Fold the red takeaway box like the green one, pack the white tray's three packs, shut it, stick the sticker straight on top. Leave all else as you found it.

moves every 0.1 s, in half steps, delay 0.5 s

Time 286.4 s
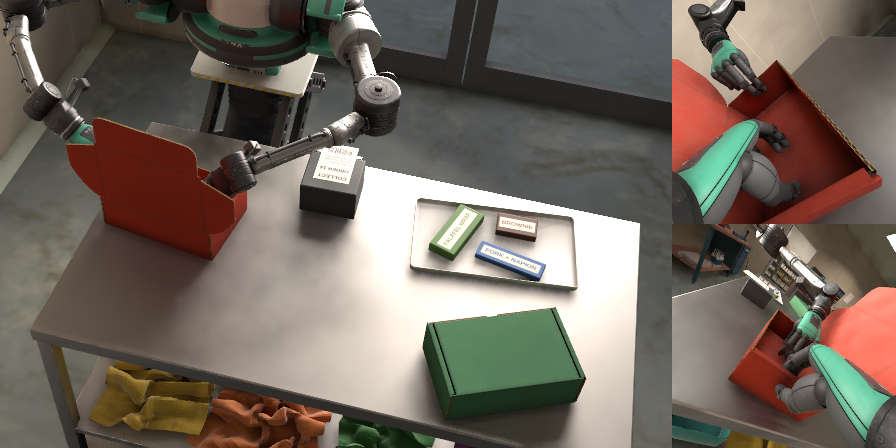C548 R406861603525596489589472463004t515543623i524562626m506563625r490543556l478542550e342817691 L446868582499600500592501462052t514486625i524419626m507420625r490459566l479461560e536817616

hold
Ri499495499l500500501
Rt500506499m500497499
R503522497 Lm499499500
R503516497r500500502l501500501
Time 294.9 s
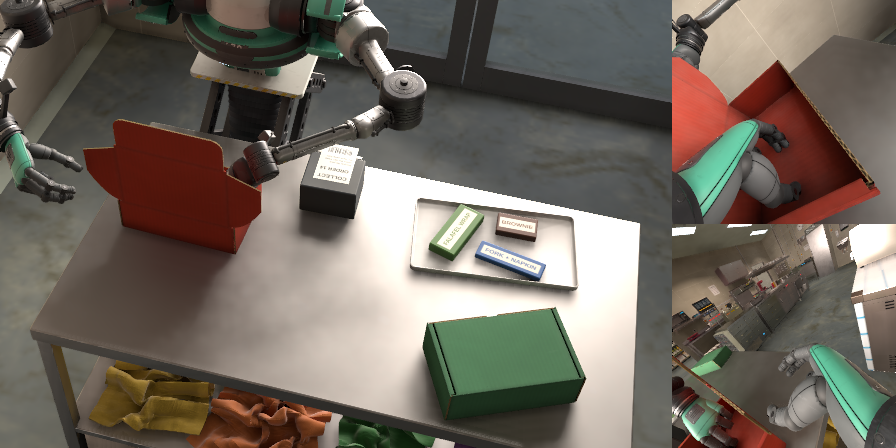C548 R390832571591542497496500400052t515514624i524580625m506580625r490540566l478539560e347819680 L455869586499600500597501476053t515488624i523420625m506419625r490459566l479461560e549816620

R532500518 Lt498495499
R525500531 Li501499500
R518502539
R517502540
R525502537t500498500 Lt499497500
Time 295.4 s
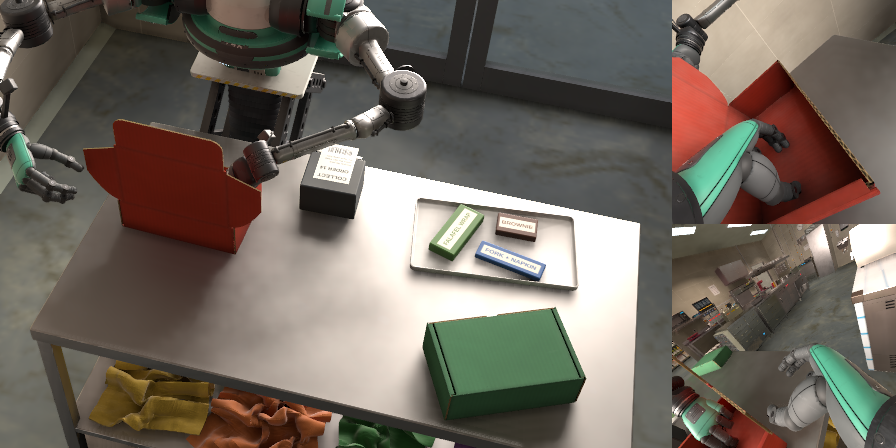C548 R392831572591542496496500400052t515514624i524580625m506580625r490540566l478539560e346819681 L455868586499600500597501476052t515487625i523420626m506419626r490459566l479461560e549816620

R534502534e489488530 Lm500501500
R545502528t500496501 Lt500498500
R552500520 Lt500499500
R557502508t502495501 Li500498500m499501500
R557502496t503498500
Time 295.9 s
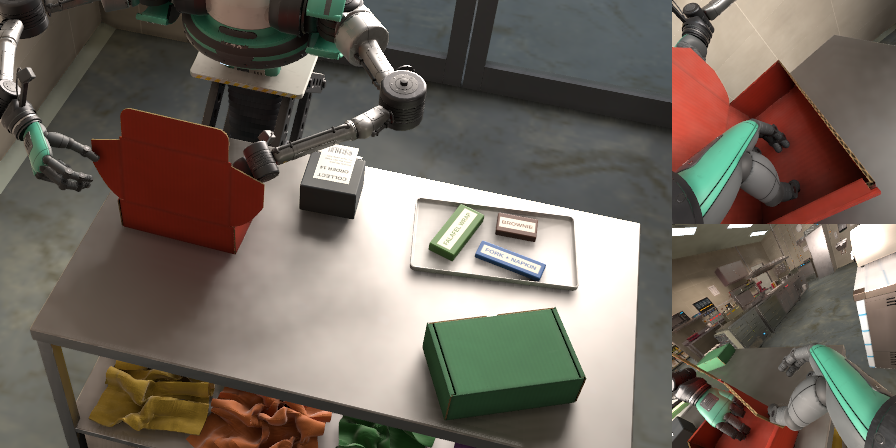C548 R398831581590542495495500400049t515516624i524580625m506580625r490540566l478539560e342819691 L455869586499600500597501476050t514485624i524420625m507420625r490459566l479461560e549816620

R549502488t503504500i500495500m500495500 Lt501500500
R537502486502504501500t502505500
R525502486500506500500i500495500m500495500 Lt501501500i500498500
R522502487500508500500t501505500i500495500m500495500
R521504489t501499500i500496500m500495500 Lt501501501
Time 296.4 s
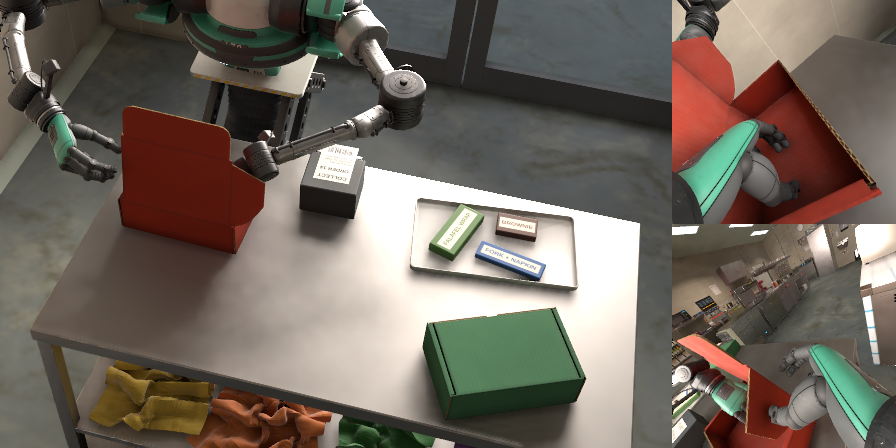C548 R410831586591542496495500400052t513514625i524580625m506580625r490540566l478539560e342817692 L455869586499600500597501476050t514485624i524420625m506420625r490459566l479461560e549816620

R520502486500506500500i500496500m500495500 Lt501501501i500497501m500500501
R519502484500508500500i500496500m500495500 Lt502502501
R519502484500508500500i500496500m500495500
R514502486i500496500m500495500
R505504487i500496500m500495500 Lt502503500m500499500
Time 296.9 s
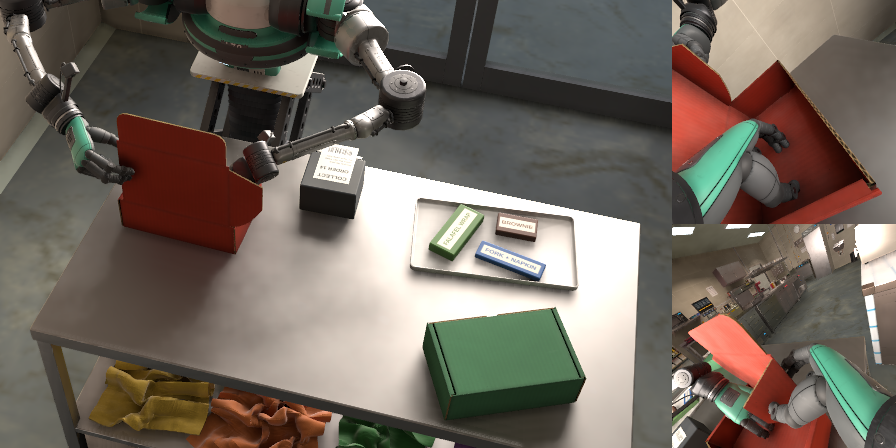C548 R417831583590542492492500400039t514519624i524573625m506573625r490540566l478539560e343816689 L455869586499600499597501475050t514485624i524420625m506420625r490459566l479461560e549816620

R500502487502502501500i500496500m500495500
R500502489i500496500m500498500 Lt502504500i500496500
R501502492i500495500m500501500 Lt502504501
R501502492i500495500
R502502490t500507499i499499499m500498499 Lt503505501
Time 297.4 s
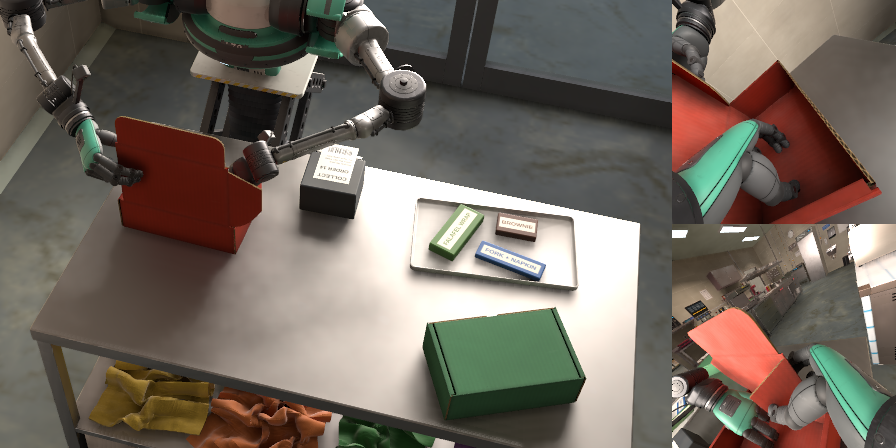C548 R420832580590542488487500401036t515515624i524567625m506566625r490540566l478539560e344814687 L455869586499600499597501475049t514485624i524420625m506420625r490459566l479461560e549816620

R500502489t500511499i499498499m500495499r500500498l501501498
R501502492t500512499
Rt500509499i500497499m500496499r500500497l501500497 Lt503506501
Rt500507499i500495499m500496499r500501498l500500498 Lm499499501
Rt500507499i499494499m500495499r500501498l500500498 Lt503507501i500496501
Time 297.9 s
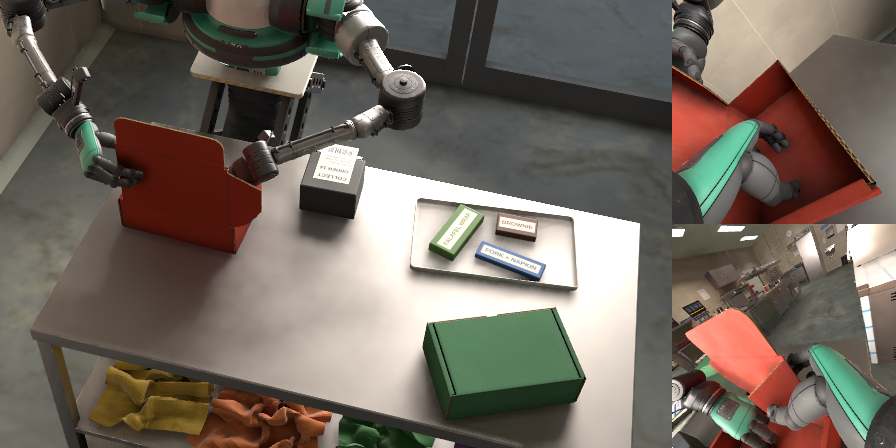C548 R420832579590543488487500401034t515514625i524562625m506564625r490540566l478539560e344814685 L455869586500600499597500475050t514485624i524420625m506420625r490459566l479461560e549815620

Rt500508499i499494499m500495499r500501498l500501498 Lt503507500
Rt501509499i499494499m500494499r500500497l500501498 Lt503508500
Rt501510498i499494499m500494498r500500497l500501498 Li500495500m500498500
Rt501511498i499493499m500493498l500501498
Rt501511497i499493498m499493497r500501498l500501498
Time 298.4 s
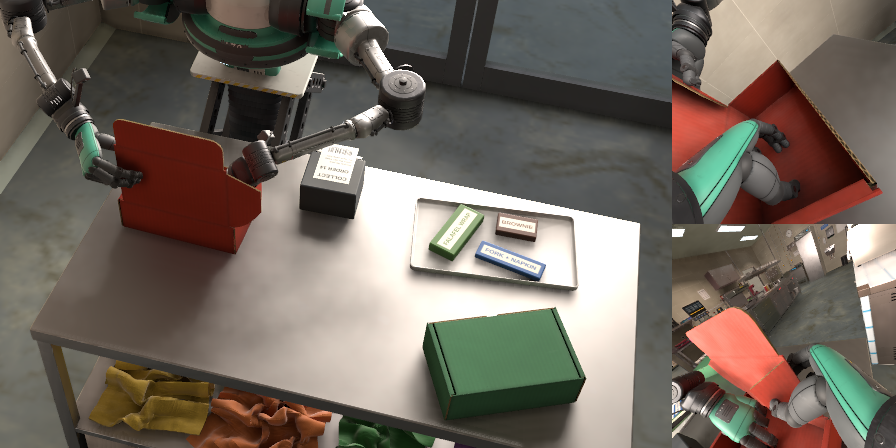C548 R420832578590543488487500401022t515523624i524560625m506559624r490541563l479539556e344814685 L455868586500600499597500475050t515485625i524420625m506420625r490459566l479461560e548815620

Rt500510498i499493498m499493498r500501498l500501498 Lt500502500i500498500m501500500
Ri500494498m499493498r500501498l500501498 Lt499494500i500503500m500503500r500500499l500499499
Rt500509498i499494498m500493497r500501498 Lt499488499i499506500m500506499r500500497l500500497
Rt500507498i499495498m500494497 Lt500481498i499509499m500508498l501500497
Rt500510497i499494498m500492497 Lt500482498m500507499r500500497l501500497
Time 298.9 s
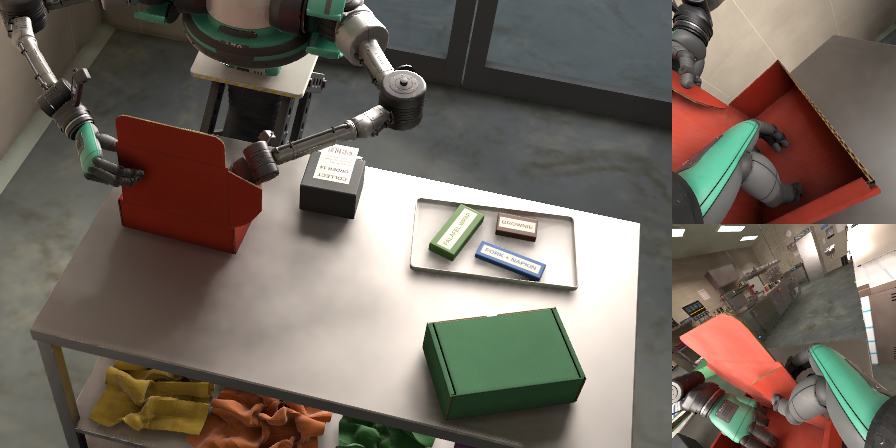C548 R420832578590543488487500401007t515531623i523554624m506553624r490541559l478541553e344814685 L455869586499600500597501475056t516490625i524419625m506419625r490459566l479461560e549815620

Rt500509498i499495499m499494498 Lt500488499i500506500m500501500r499500497l501499497
Rt500503499i500498499m500498499 Lt500495500i500503500m500497501
Rt500499500i500501500m500501500 Lt499500500i500501500m500496501r500500497l500500498
Ri500502500m500502500 Lt499502501i500499501m500496501r500499498l500499498
Rt500498500i500503500m500502500 Lt499504501l500499499
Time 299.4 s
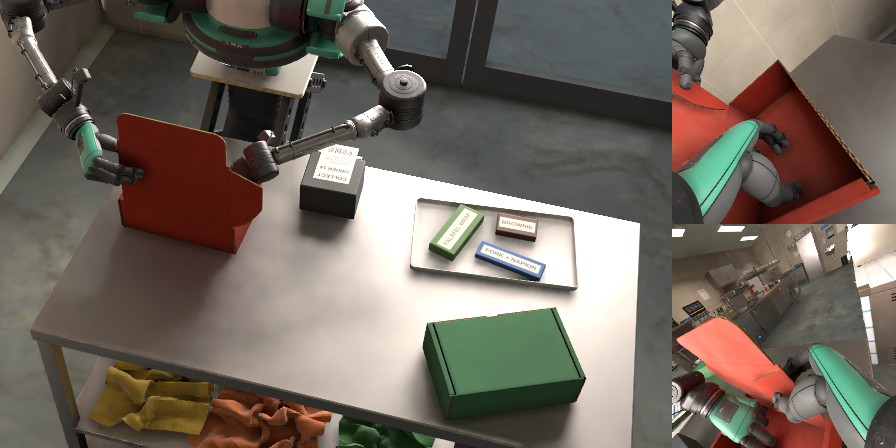C548 R420832578590543488487500401005t515532623i523552624m506551624r490542557l478542551e344814685 L455869586500600500597500476044t516483624i524421625m506426624r491459563l479461557e549815620

Rt500498500i500503500m500503500 Lr500499501l500500501
Rt500495500i500508500m500508500r500499502l500499501 Lt499505500i500498500m500498500r500500502l500501502
Rt500488500i501513500m500515499r500500503l500500503 Li500497500r500501503l500501503
Rt500481500i500521500m499522499r500499503l500499504 Lr500501503
Rt500479499i500520500m500520500r500499507l501498506 Lt499505501l501500502
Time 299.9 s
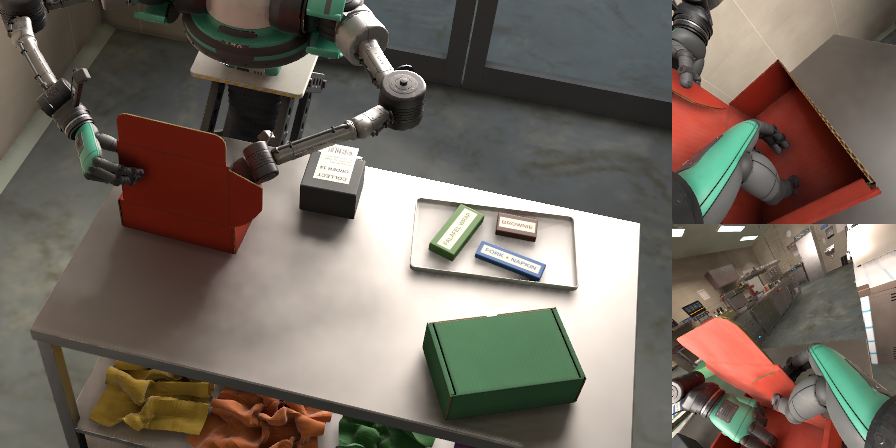C548 R420832578590543488487500401010t515529624i523554625m506554625r490542557l478542551e344814685 L455869586499600500597501476042t516480624i523423625m506422625r490459559l479460553e549815620

Rt501483499i500513501m500512501l501498504 Lr500500502
Rt501489499i500505501r500499505
Rt502495500l500500501 Ll500500501
Rt501500500l500500501 Lr500500501
Rt500503501r500500501
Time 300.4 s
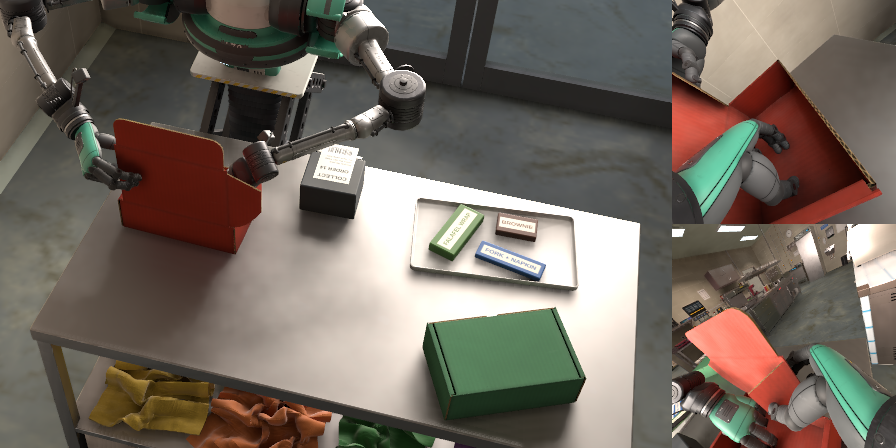C548 R420832578590543488487500401051t515510624i523576625m506576624r490541561l478541556e344814685 L455869586499600500597501476043t516480623i523423625m506422625r490460563l478461557e549816620

Rt499506501
Rt499507501r499500502l501500501
Rt500508501
Rt500507500
Rt500507500 Ll500500501
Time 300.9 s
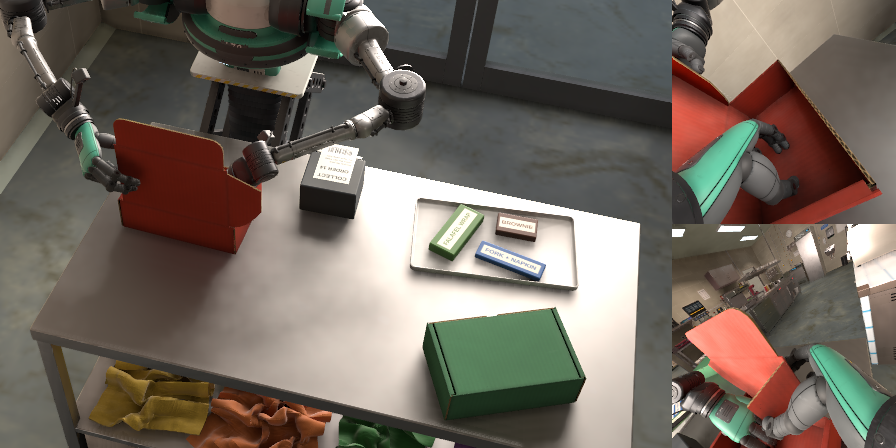C548 R420832578590543488487500401066t516500623i524581626m506581625r490540565l478540559e344814685 L455869586500600500597500476043t516480624i523423625m506421625r490460565l479461558e549815620

hold
Rt500505500
hold
Rr501500500
hold
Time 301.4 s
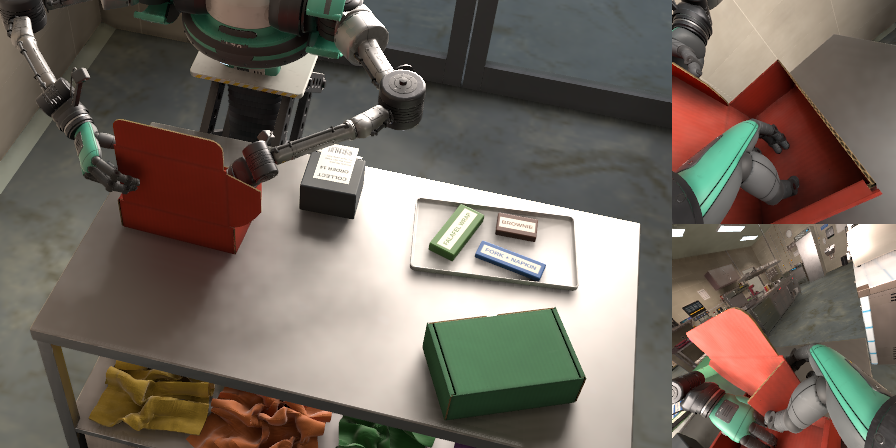C548 R420831578590543488487500401058t515508624i524581626m506581625r490540566l479540560e344814685 L455869586500600500597500476043t516480624i523423625m506421625r490460565l479461558e549815620

R501502498
R501502503t500501500
R500504506
R497504507 L504516500
R493502506 L506478502
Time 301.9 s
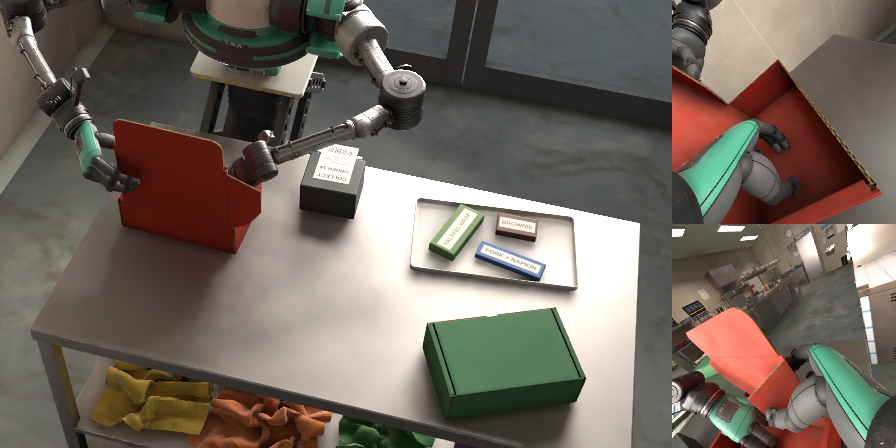C548 R420832578590543488487500401055t515510624i524581626m506581625r490540566l479540560e344814685 L455869586500600500597500476043t516480624i523423625m506421625r490460565l478461559e549815620

R489500507t499500501 L505432504
R484500513t499499501 L501392503t500504500m500499500r500500501
R478500519e492498522 L506386507i500498500e506454502
R468500518e491500524 L530402505m500499500
R458500514t501499499e492508527 L562426500t500502500m500498500
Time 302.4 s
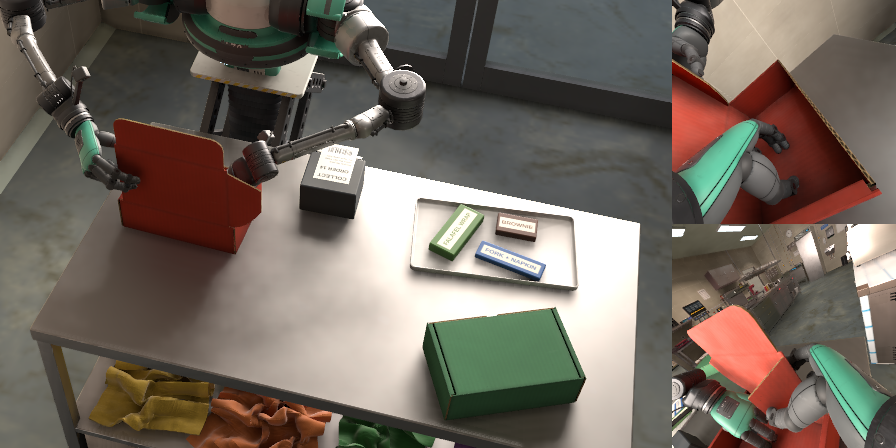C548 R419832580590543488487500401055t515511624i524581626m506581625r491540566l479540560e343814687 L455868586501600500597500475047t515483624i523422625m506421625r490460565l478461559e549815620

R452500510e492510527 L591458491
R445502509t501501499e493508525 L607486489i500499500
R440502507t500502500e493508525 L613500489
R441498508t500504500e494504521 L613500489t500501500i500499500m500499500
R461498507 L613502489
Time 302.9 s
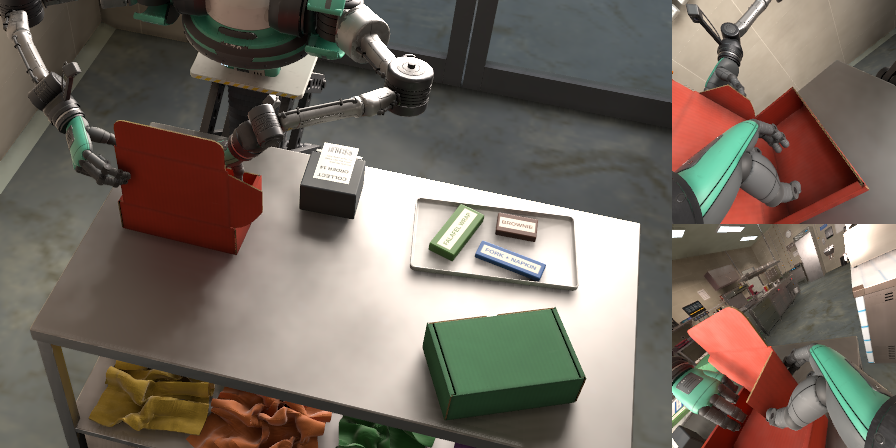C548 R412832584590543488487500401056t514510625i524581626m506581625r491540566l479540560e341815693 L461843587500600499597500475052t515487624i523419625m506419625r490460566l478461559e553806623

R486500503 L615502490t500502500i500499500m500499500
L615500490
L615500490i500498500m500499500
L613500489
L611500488501498498500t500501500m500498500e525498535
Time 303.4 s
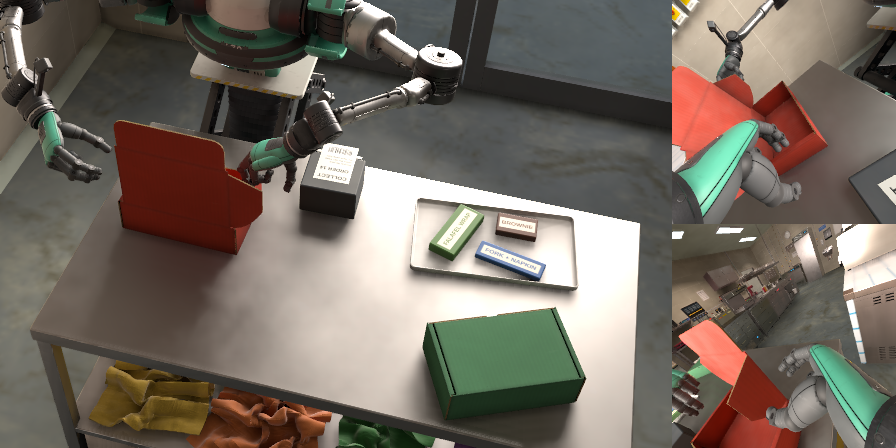C548 R399832586590543488487500401053t515512624i524581626m506581625r491540566l479540560e340816698 L489842584499600499597500475055t515488624i523418625m506418625r490460566l478461559e569808634

L606502491501490498500e525494535
L598500494501482498500t500501500i500499500
L591502498501472498500
L582498497501466498500t500501500
R499500502 L580500498500462500500
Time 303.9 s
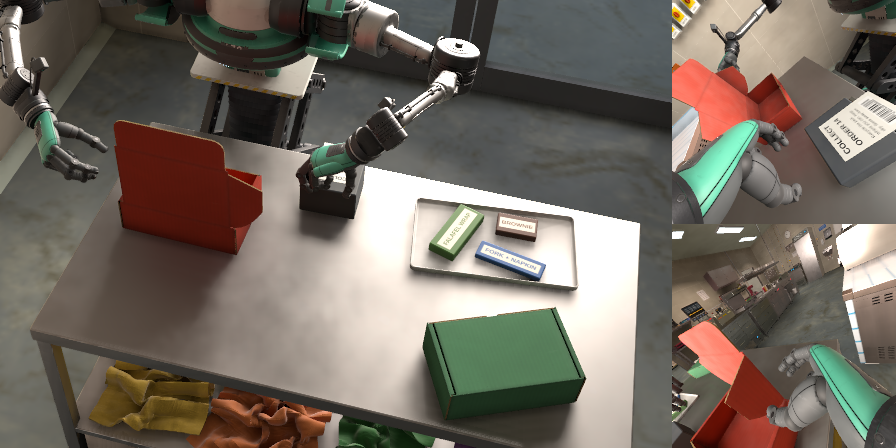C548 R399832586590543488487501401053t515513624i524581626m506581625r491540566l479540560e340816698 L518842581499600500597500476058t515490624i523416625m506417625r490460566l478461559e578809644

L580500498500460500500t500501500i500499500m500499500
L582500499500460500500
L580500498501462498500t500501500i500499500
L580500498501462498500
L579498500500460500500t500501500i500499500m500499500
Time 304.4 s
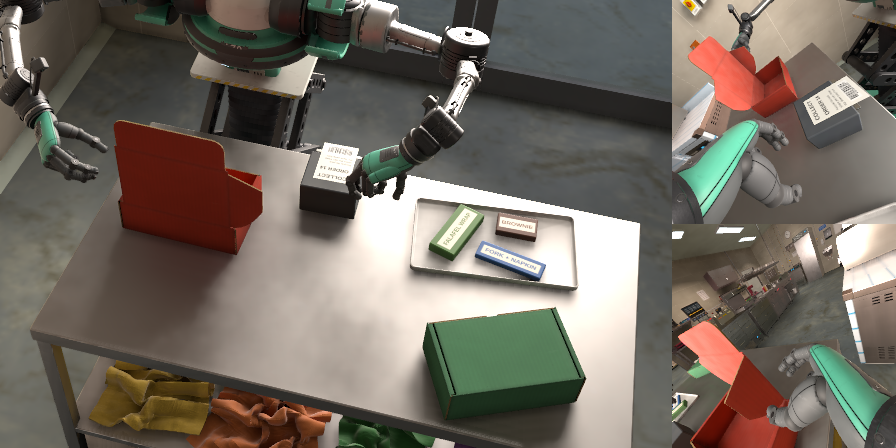C548 R399832586590543488487500401053t515513624i524581626m506581625r491540566l479540560e340816698 L541842580500600500600500500060t515491624i523416625m506415625r490460566l478461559e584810655

L579498500498460499500
L579500500498462499500t500502500i500499500
L580500498500462500500
L580500498500462500500i500499500m500499500
L580500498501460498500
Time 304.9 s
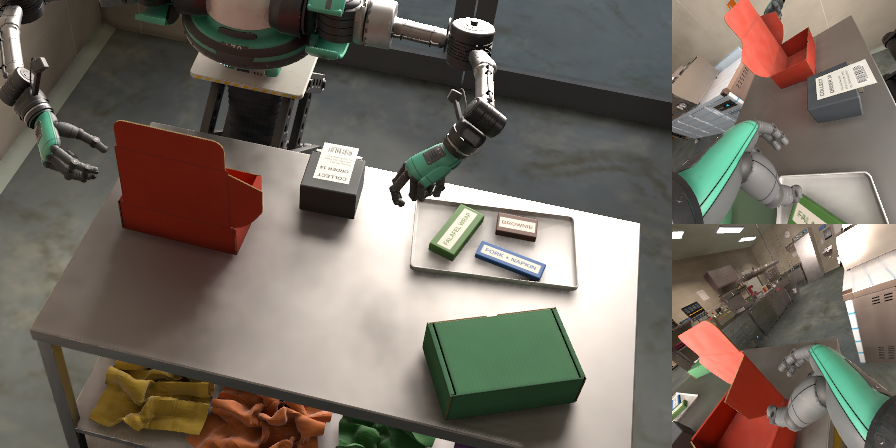C548 R399832586590543488487501401053t515513624i524581626m506581625r491540566l479540560e340816698 L561842579500600500594500534062t515492624i524415625m506415625r490460566l478461559e588811665

L580500498501460498500i500499500m500498500
L580498498500462500500
L579498500498462499500t500501500i500499500
L579500500498460499500
L579500500501460498500i500499500
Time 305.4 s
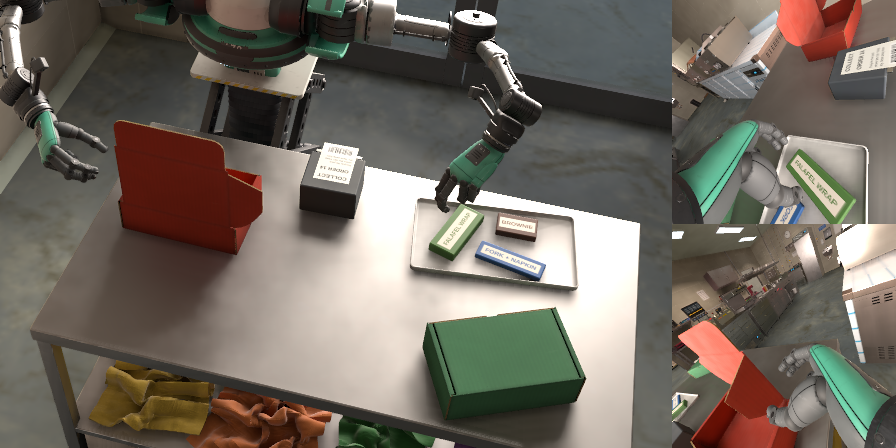C548 R399832586590543488487501401053t515513624i524581626m506581625r491540566l479540560e340816698 L582842579500600500577500564065t515493624i524413625m506413625r490460566l478461559e590811672

L576500503501462498500e502508505
L569502511498462499500t500501500i500499500m500499500e503508516
L552508532498462499500
L536514552501464498500
L517506540501476498500
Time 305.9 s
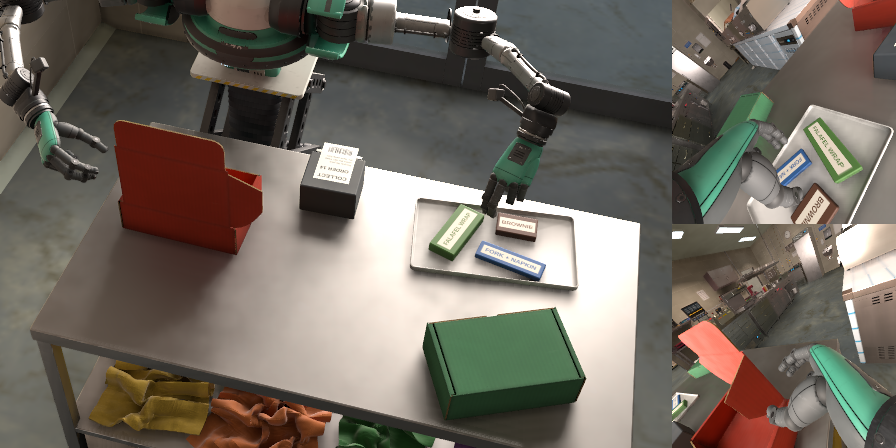C548 R399832586590543488487500401053t515513624i524581626m506581625r491540566l479540560e340816698 L602842579500600500550500586067t515494624i524412625m506412625r490460566l478461559e590810674

L504502517m500500501
hold
L499502497500500500500
L500500500
hold
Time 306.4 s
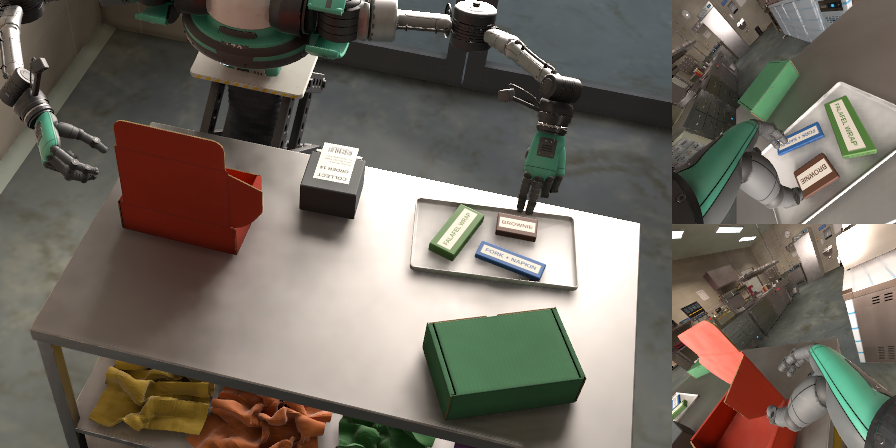C548 R399832586590543488487500401053t515513624i524581626m506581625r491540566l479540560e340816698 L614843586500600500522500598068t515495624i524412625m506411625r490460566l478461559e591812684

hold
R499498502
R499498502 L501498503
L501498503
R499498502
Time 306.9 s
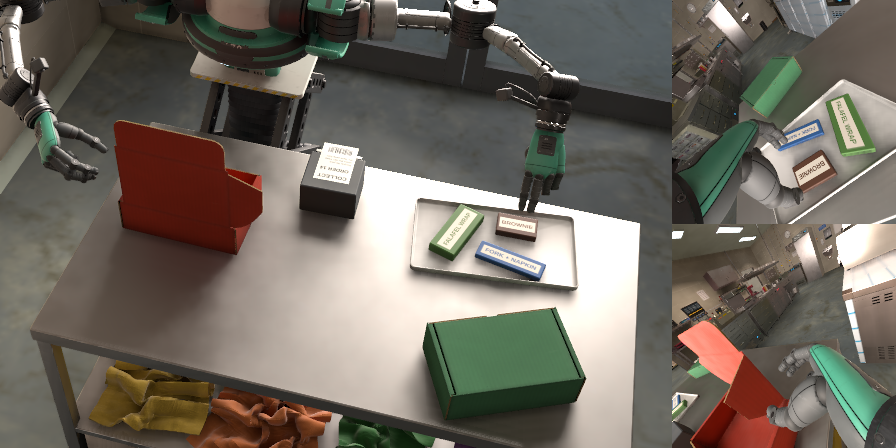C548 R399832586590543488487500401053t515513624i524581626m506581625r491540566l479540560e340816698 L614844586500600500521500598068t515495624i524412625m506411626r490460566l478461559e591812685

hold
hold
L499540497
L500578496
L499602497
L499594497
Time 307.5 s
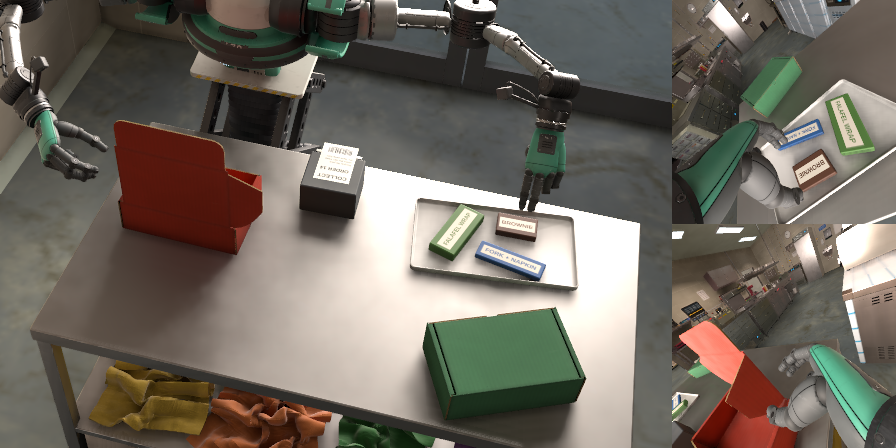C548 R399832586590543488487500401053t515513624i524581626m506581625r491540566l479540560e340816699 L614843587500600500521500598068t515495624i524412625m506411626r490460566l478461559e591812685

L500570500
L500540500
L499524502
L499520502
L499514502500502500500
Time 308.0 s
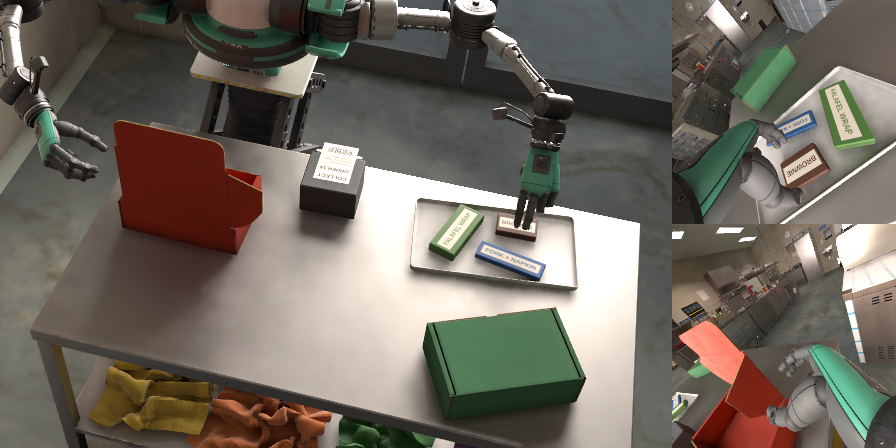C548 R399832586590543488487501401053t515513624i524581626m506581625r491540566l479540560e340816699 L614861586500600501521499598068t515495624i524411625m506411626r490460566l478461559e591813686

Lt501503500
hold
Lt501503500
Lt501504500m501499500
L502500501
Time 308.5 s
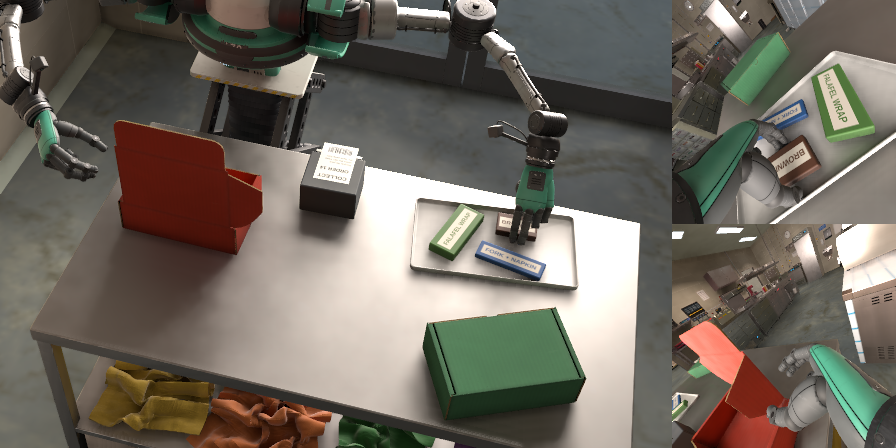C548 R399832586590543488487500401053t515513624i524581626m506581625r491540566l479540560e340816699 L614868586500600500522500598067t515493625i524411625m506411625r490460566l478461559e591813686

R502498501 L502498501t500499500i500504500m500503500
Lt500497500i500506500m500505500
L499498502i500506500
Lt500496500i500506500m500505500
Lt500497500i500505500m500505500
Lt500496500i500505500m500505500
Lt500496500i500505500m500505500
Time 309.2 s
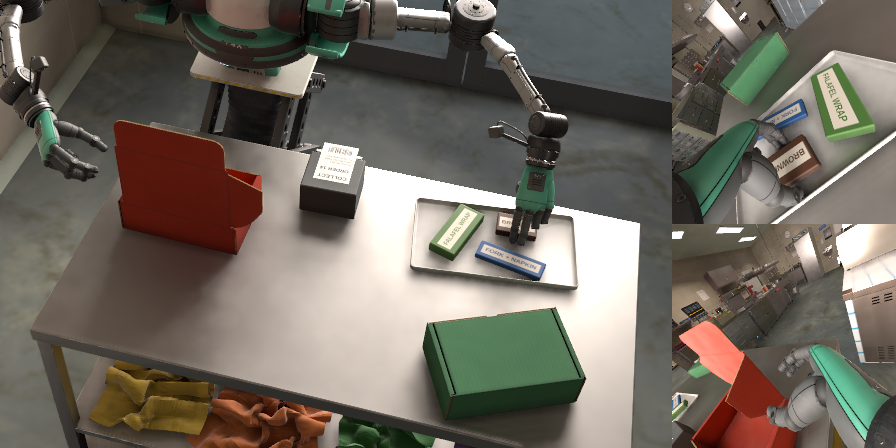C548 R399832586590543488487501401053t515513624i524581626m506581625r491540566l479540560e340816699 L614868586500600500522500598064t515493625i524415625m506414625r490460566l478461559e591813686

Lt500501500i500500501m500505500
Lt500501500m500501500
Lt500495500i500502500m500501500
Lt500489499i500504499m500502499r500500497l501500498
Lt500486499i500506499m500504499
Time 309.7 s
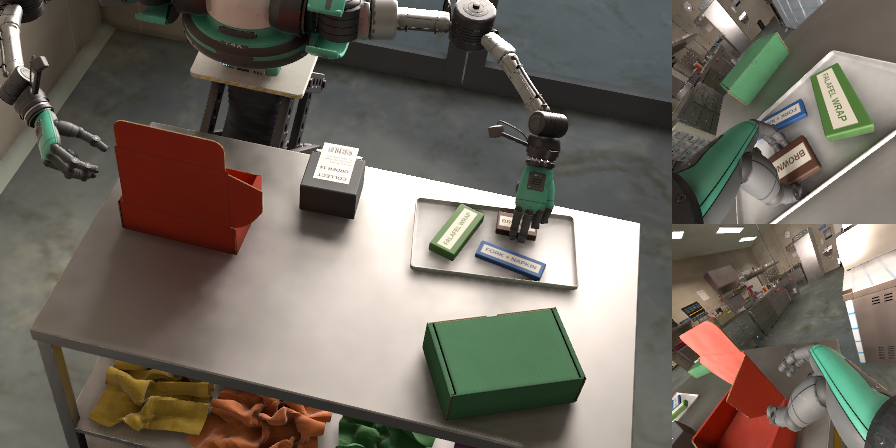C548 R399832586590543488487500401053t515513624i524581626m506581625r491540566l479540560e340816699 L614868586500600500522500598053t515489625i524422625m506421625r490460566l478461559e591813686

L500492500t501488499m500505499l501500497
L500456500t501488499i499508499m500507499r500500497
L500416500500506500500l500500498
L499400502500518500500r500500497l500500498
L499406497500530500500r500500497l500500498
L494424481500538500500
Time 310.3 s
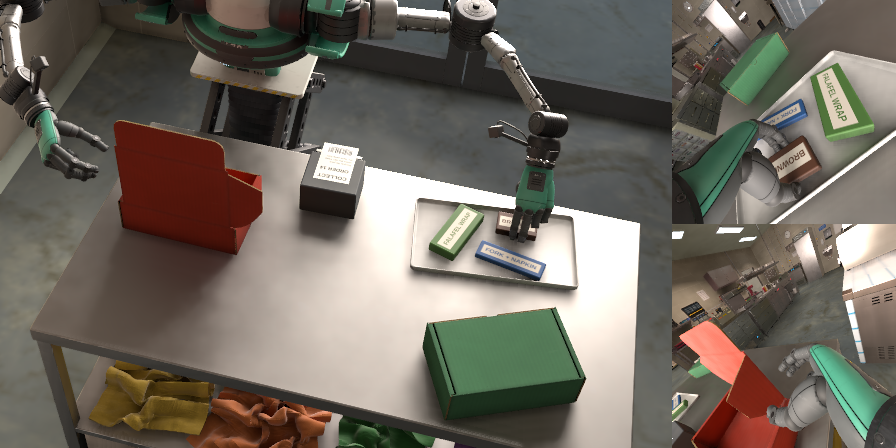C548 R399832586590543488487501401053t515513624i524581626m506581625r491540566l479540560e340816699 L614868586500600500522500598050t515487625i524422625m506422625r490460563l479461557e591813686

L487442465502540501500r500499497l500499498
L468464460502538501500
L447480465500538500500
L428490482500538500500r499499499l500499498
L416496496500538500500
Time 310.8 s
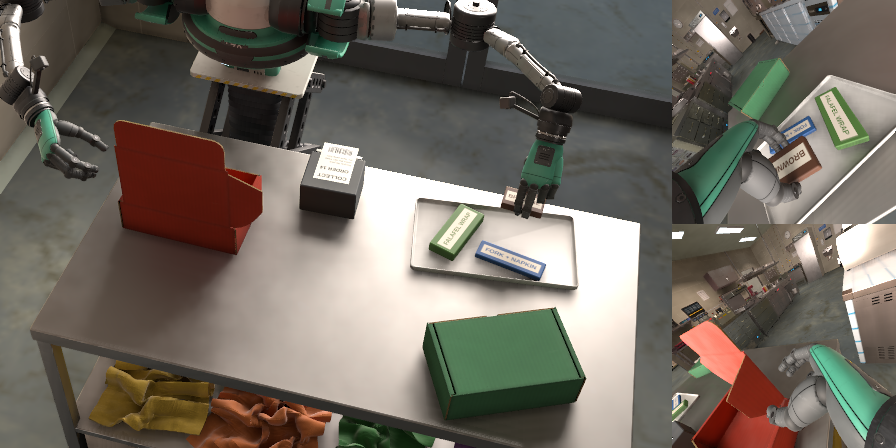C548 R399831587590543488487500401053t515513624i524581626m506581625r491540566l479540560e340815699 L614847585500600500539500592050t515488625i524423625m506423625r491460559l479460554e591811680

L411498503500538500500
L411500503500538500500r500499499
L409500502500540500500
L411500503500540500500
L411498503502538501500
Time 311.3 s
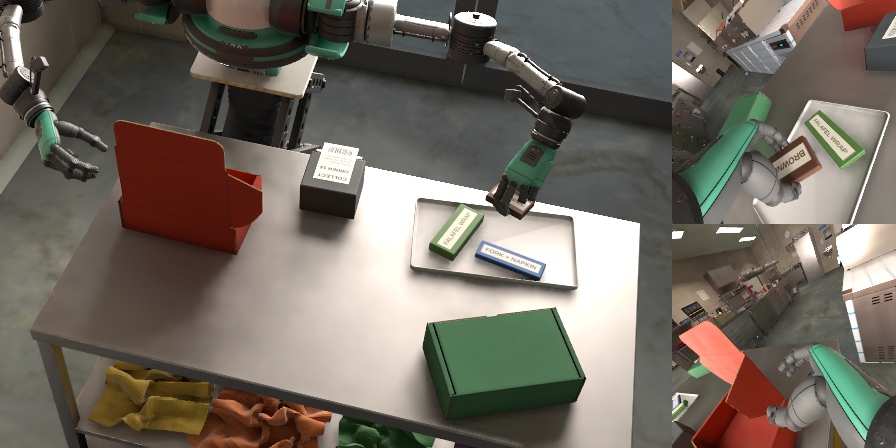C548 R399832586590543488487501401053t515513624i524581626m506581625r491540566l479540560e340816699 L600841578500600500568500573050t515488625i524423625m506423625r490458557l478459551e589810669

L411498503501538503500
L409500502499538502500
L411500503500538500500
L409498502500538500500
L411498503502538501500
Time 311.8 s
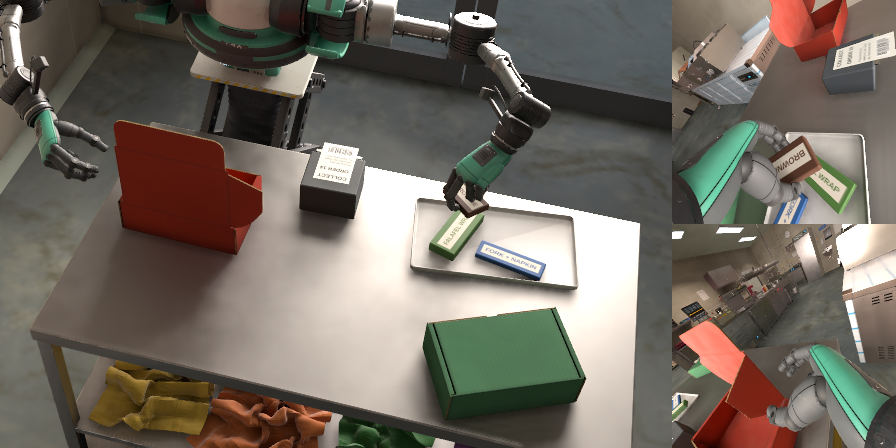C548 R399832586590543488487501401053t515513624i524581626m506581625r491540566l479540560e340816699 L577841579501600500589499546050t515488625i524423625m506423625r490458556l478459551e589810667

L411500503502538501500
L411500503500538500500
L409498502499540502500
L409498502499538502500e478492451
L409500504500536500500
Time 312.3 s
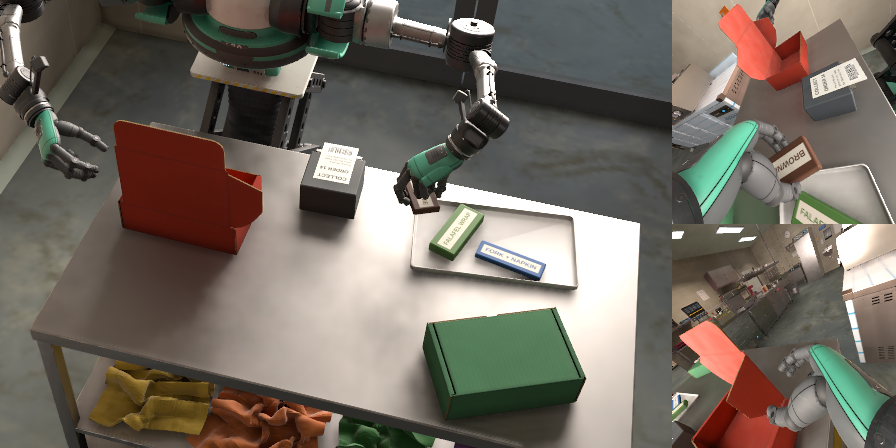C548 R399832586590543488487501401053t515513624i524581626m506581625r491540566l479540560e340816699 L554841580501600500599499514050t515488625i524423625m506423625r490458556l478459551e586810660

L407498508500530500500
L401500514502518501500
L393500518
L390500521
L390502521e478494473
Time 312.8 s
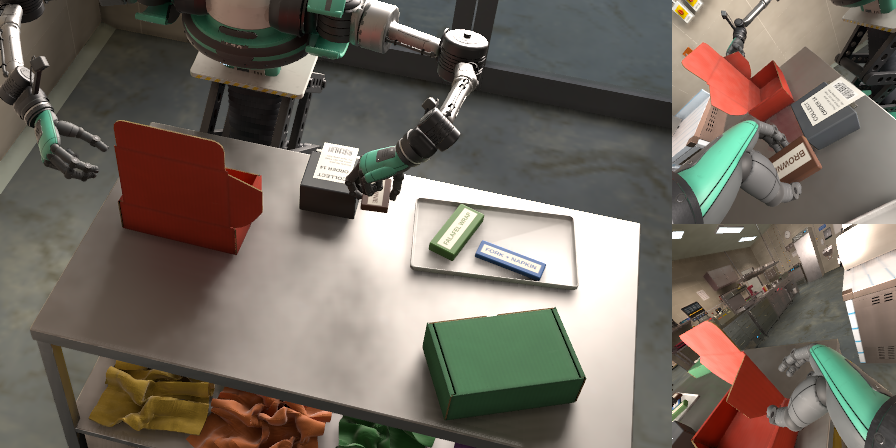C548 R399832586590543488487501401053t515513624i524581626m506581625r491540566l479540560e340816699 L531841580501600499598499481050t515488625i524423625m506423625r490458556l478459551e581809649

L390502521499500502500e473490469
L389500523
L389502523
L389502523
L389500523e453494459
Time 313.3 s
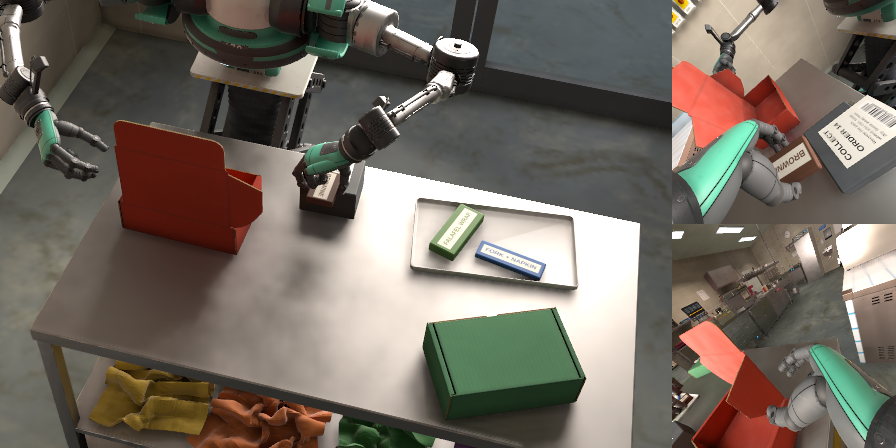C548 R399832586590543488487500401053t515513624i524581626m506581625r491540566l479540560e340816699 L504842585501600500596499473050t515488625i524423625m506423625r490458556l478459551e574809640

L389500523e447486459
L389500523
L390500521
L391502523
L392502521e427488466
